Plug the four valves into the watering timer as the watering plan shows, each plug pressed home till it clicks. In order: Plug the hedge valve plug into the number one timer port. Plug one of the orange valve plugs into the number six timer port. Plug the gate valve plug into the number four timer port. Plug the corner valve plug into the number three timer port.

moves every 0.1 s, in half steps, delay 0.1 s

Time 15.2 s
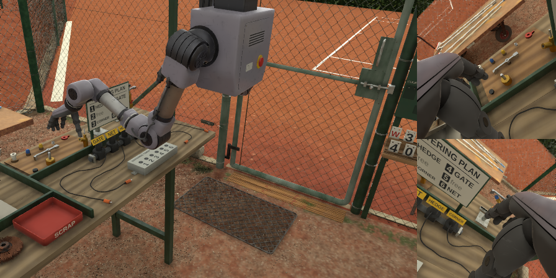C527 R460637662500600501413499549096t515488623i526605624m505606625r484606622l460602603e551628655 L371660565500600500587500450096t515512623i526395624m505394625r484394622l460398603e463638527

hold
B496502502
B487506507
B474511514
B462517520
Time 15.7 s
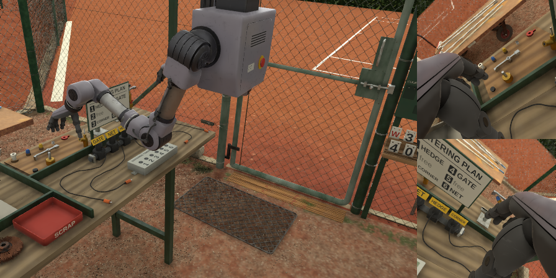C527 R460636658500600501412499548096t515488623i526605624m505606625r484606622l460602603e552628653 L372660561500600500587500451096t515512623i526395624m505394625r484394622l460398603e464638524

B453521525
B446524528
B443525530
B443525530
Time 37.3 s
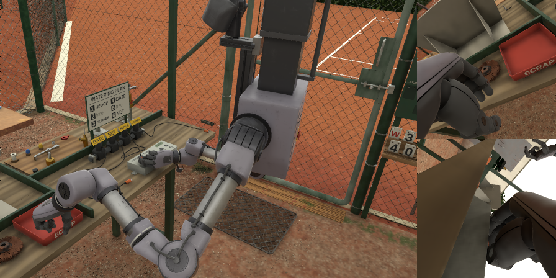C527 R439706593405502531469490405007t513537624i522560626m505559625r488543556l472540551e568695576 L404679445501600503594500467032t515477624i523429625m505430625r489460566l473462559e496661403

R508496496t501485500i501510499m500512500r500498507l500499505
R520492493t500485501i501510500m500510501r500499505l500499504
R534478488t500494500i500504500m500504500r500500503
R544464490498498498500t500499500
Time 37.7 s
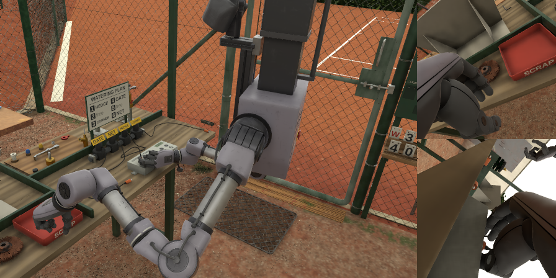C527 R440705593405502531469491405031t515524624i523570625m505570625r489540564l473538558e570695575 L404679445501600503594500467032t515477624i523429625m505430625r489460566l473462559e496661403

R548460510495494488500i500499500
R548462538493490476500m500499500
R545468568491490470500
R544472584489490468500
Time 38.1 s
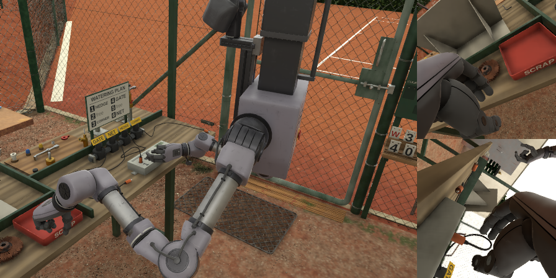C527 R450698595404512527472490404033t515523624i523571625m505571625r489540566l473538559e579694579 L404679445501600503594500467032t515477624i523429625m505430625r489460566l473462559e496661403

R544478590488492466500
R544480592488492464500
R542482590490494462500
R544480592490496462500
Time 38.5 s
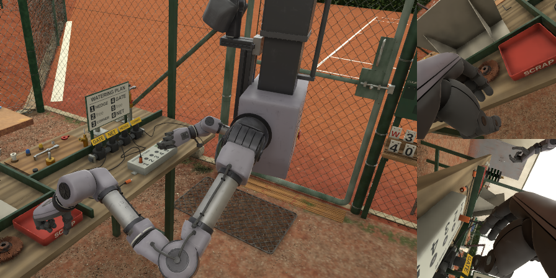C527 R460694613409537518476489404033t515523624i523571625m505570625r489540566l473538559e587681610 L404679445501600504594500467032t515477624i523429625m505430625r489460566l473462559e496661403

R544482590490498462500
R544484588490498462500
R546484588490500462500
R548482588490502462500
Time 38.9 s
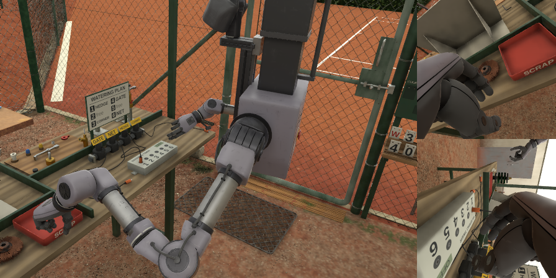C527 R470691631422562513475489404033t515523624i523571625m505570625r489540566l473538559e591657635 L404679445501600504594500467032t515477624i523429625m505430625r489460566l473462559e496661403

R550484586490504462500
R550484584490504460500
R552484582490506460500
R554484580490506462500
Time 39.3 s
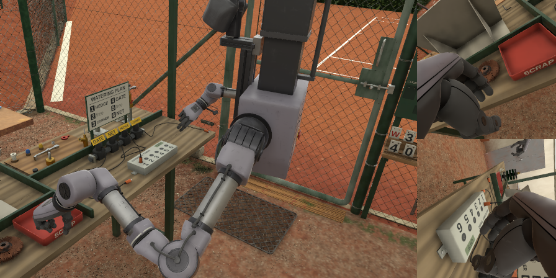C527 R481688650443582509470489405033t515523624i523571625m505570625r489540566l473538559e589642644 L404679445501600504594500467032t515477624i523429625m505430625r489460566l473462559e496661403

R558484580490508462500
R559484575490510462500
R561486569492510462500
R565486569492510462500
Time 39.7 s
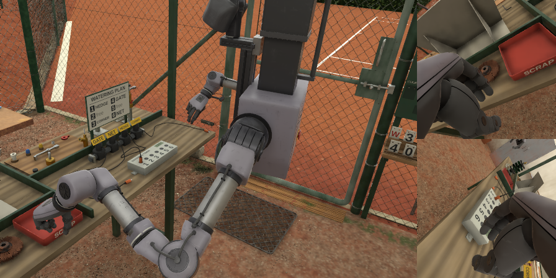C527 R494684666467594505462491408033t515523624i523571625m505570625r489540566l473538559e585639646 L404679445501600504594500467032t515477624i523429625m505430625r489460566l473462559e496661403

R571486565492512462500
R571486557492512464500
R560488543493510470500
R545492528495508478500
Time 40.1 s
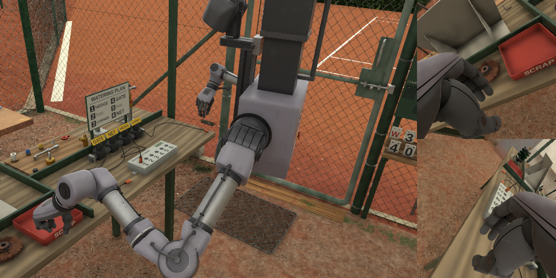C527 R510681680493600500452497412033t515523624i523571625m505570625r489540566l473538559e579638647 L404679445501600503594500467032t515477624i523429625m505430625r489460566l473462559e496661403

R523498513497504488500
R508500504500502494500
hold
hold
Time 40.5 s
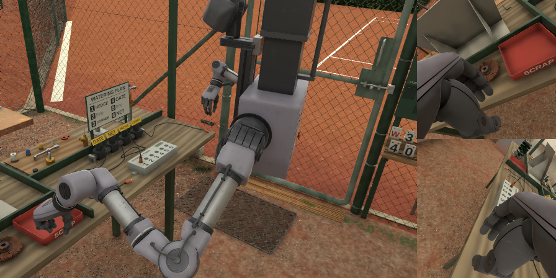C527 R517679684503600497449499414033t515523624i523571625m505570625r489540566l473538559e576638647 L404679445501600503594500467032t515477624i523429625m505430625r489460566l473462559e496661403

hold
hold
R498502500
hold
hold
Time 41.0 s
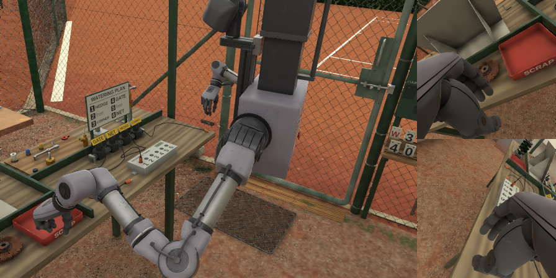C527 R516680684503600498449500414033t515523624i523571625m505570625r489540566l473538559e576638647 L404679445501600503594500467032t515477624i523429625m505430625r489460566l473462559e496661403

hold
B501497498
B500488492
B500476483
B499464474
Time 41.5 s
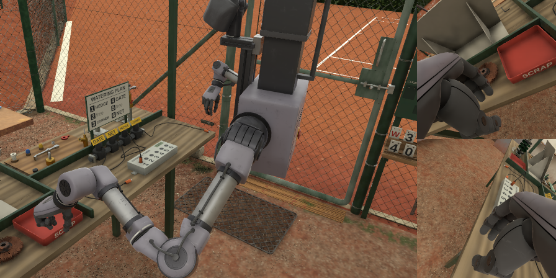C527 R520680686503600497447499415033t515523624i523571625m505570625r489540566l473538559e578638649 L403679449501600503594500466032t515477624i523429625m505430625r489460566l473462559e495661405

B498453466
B498444460
B497439456
B497434452
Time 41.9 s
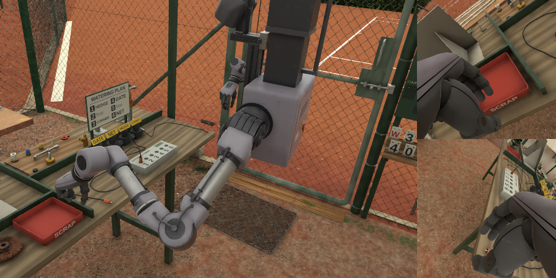C527 R546680709503600497439500421033t515523624i523571625m505570625r489540566l473538559e597638664 L406679485501600503590500456032t515477624i523429625m505430625r489460566l473462559e493661429

B497433452
B497436454
B497442458
B498450464
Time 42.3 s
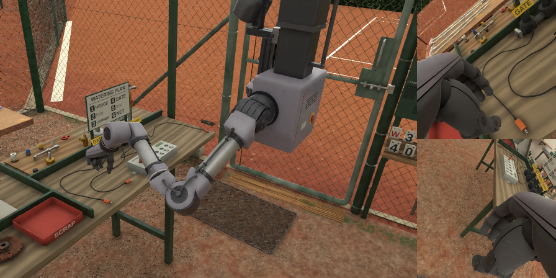C527 R585679736502600497428500430033t515523624i523571625m505570625r489540566l473538559e630638683 L416680534502600503583500444032t515477624i523429625m505430625r489460566l473462559e493661465

B499459470
B499469477
B499481486
hold
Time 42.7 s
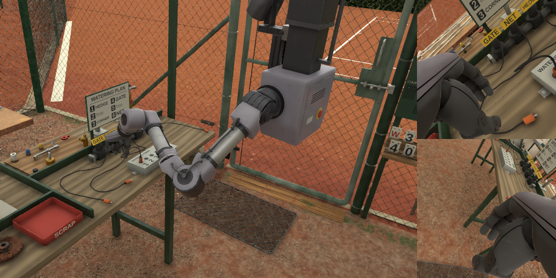C527 R610679748502600497423500436033t515523624i523571625m505570625r489540566l473538559e652638693 L424680561502600503578500438032t515477624i523429625m505430625r489460566l473462559e496661489

hold
hold
hold
hold
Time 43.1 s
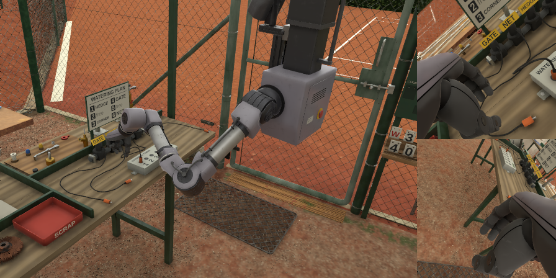C527 R610680748502600497423500437033t515523624i523571625m505570625r489540566l473538559e655638693 L424679561502600503578500437032t515477624i523429625m505430625r489460566l473462559e497661491

hold
hold
L500522500
L500548500
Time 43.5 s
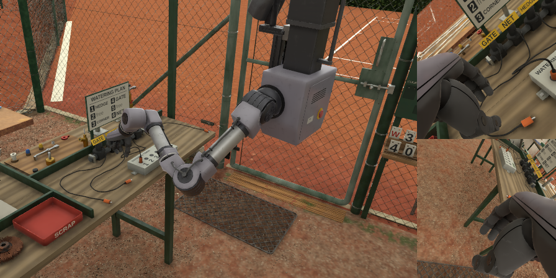C527 R611680748502600497423500437033t515523624i523571625m505570625r489540566l473538559e655638693 L424680561502600503578500437032t515477624i523429625m505430625r489460566l473462559e497661491

L500572500
L500586500
L500590502
L500590502
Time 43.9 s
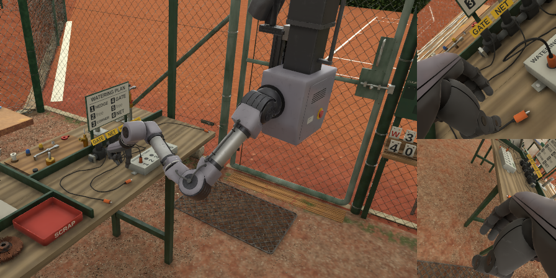C527 R611680748502600497423500437033t515523624i523571625m505570625r489540566l473538559e655638693 L424695561502600503578500437032t515477624i523429625m505430625r489460566l473462559e502668494

L500572500
L500552498
L498528500
hold
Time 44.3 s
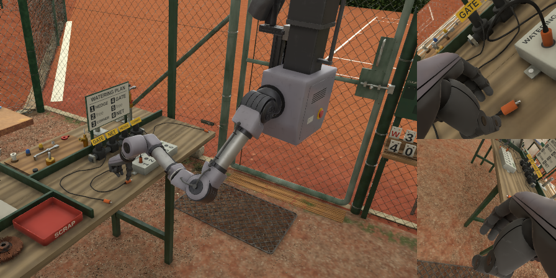C527 R611680748502600497423500437033t515523624i523571625m505570625r489540566l473538559e655638693 L424709561502600503578500437032t515477624i523429625m505430625r489460566l473462559e507675498

L500500500
hold
L502502500t500498500i500502500m500502500
L506512508t500495500i500505500m500505500
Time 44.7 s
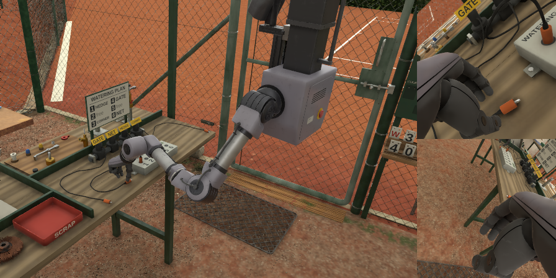C527 R611680748502600497423500437033t515523624i523571625m505570625r489540566l473538559e655638693 L424710561502600503578500437032t515477624i523429625m505430625r489460566l473462559e508676499

L511526512
L511536512t500496500i500505500m500505500
L508536508t500496500i500505500m500505500
L504522502498500500500i500505500m500505500
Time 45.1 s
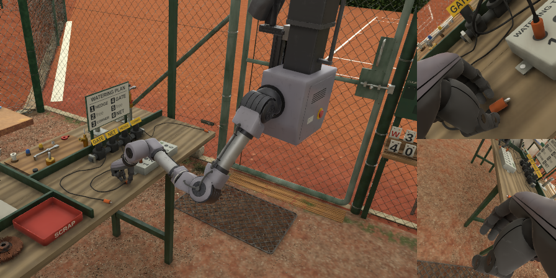C527 R611680748502600497423500437033t515523624i523571625m505570625r489540566l473538559e655638693 L426715563502600503578500437022t515472624i522435625m505436625r489460566l473462559e511679502

L502510500t500496500i500505500m500505500
Lt500496500i500505500m500505500
Li500505500m500505500
Lt500496500i499506500m500505500
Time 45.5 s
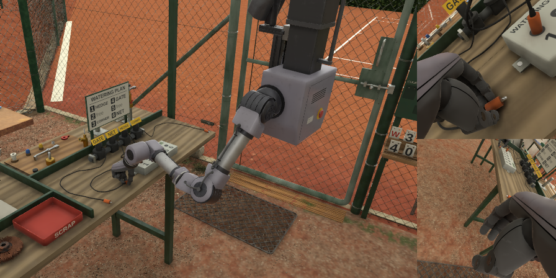C527 R611680748502600497423500437033t515523624i523571625m505570625r489540566l473538559e655638693 L426717564502600502578500437012t515469624i522440626m505442625r489460566l473462559e512680504

Lt500499500i500502500m500501500
Lt500491497i500504498m500503498r500500499l500500499
Lt501483494i499507496m500506496r500500497l500500497
Lt502479492i499510495m500508495
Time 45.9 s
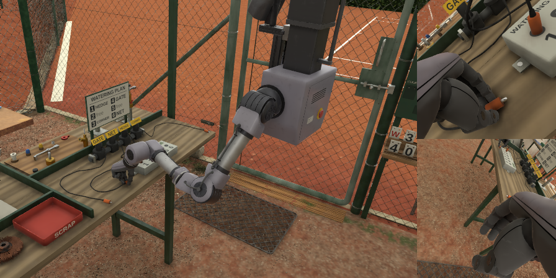C527 R611680748502600497423500437033t515523624i523571625m505570625r489540566l473538559e655638693 L426717564502600502578500437010t515468624i521442626m505443625r489460566l473462559e512680504

Lt502481493i499511496m500508496r500500497
L500500498500502500500r500500497l500500498
L502488500500506506500l500500498
L504472502501512512500t502484495i499510497m500507497r500500497l500500498
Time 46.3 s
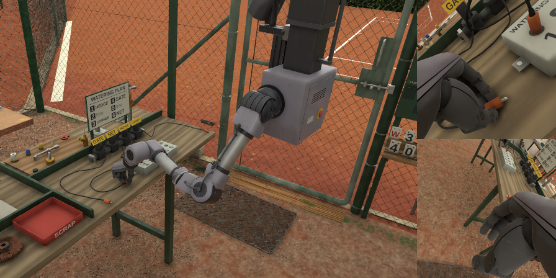C527 R611680748502600497423500437033t515523624i523571625m505570625r489540566l473538559e655638693 L426717563502600502577500437008t515466624i521442625m505444624r489460562l473462556e512680503

L506454506499520518500t502487496i499508497m500506498r500499497l500499498
L509442512499526524500l500499498
L513440519499528526500r500499497l500499498
L519442525499528526500t502485495i499509497l500499498
